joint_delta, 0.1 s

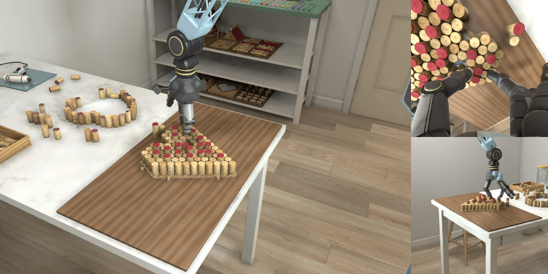R joints 31 62 -3 86 2 30 36, 691 -405 95, 2 -3 -100, 35 -94 4, 30, tips 0 -28 176, 30 122 159, 0 25 178, -30 118 163. Torso joints 652. Camera 534 640 722, 7 -84 -54, -99 -10 2

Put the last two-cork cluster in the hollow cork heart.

R500501503467496537491501t500500500i500503498m500500500r500504496
